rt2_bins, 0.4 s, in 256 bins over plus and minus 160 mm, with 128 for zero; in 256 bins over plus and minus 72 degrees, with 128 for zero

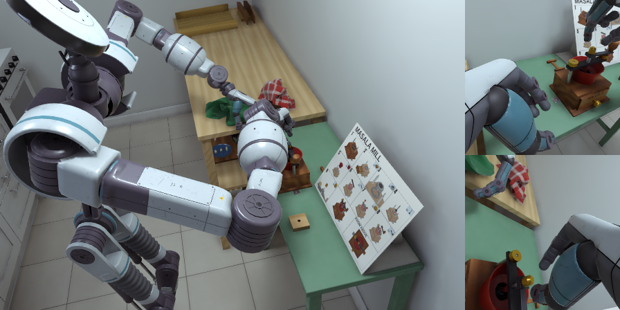R 601 271 205, 37 5 -93, 29 94 17, 15, tips 21 33 153, 23 82 155, 9 55 92. L 447 459 132, 0 -57 -82, -100 0 0, 34, tips 21 -31 153, 34 -85 155, 9 -85 154. Base. Camera 516 -917 1111, -8 77 -63, 99 2 -11

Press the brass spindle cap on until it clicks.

0 129 127 133 143 148 134 224 128 128 128 128 128 128 128 128 128 128 128 128 128 128 128 183 128 128 128 128 128 128 128 128 128 128 128 128
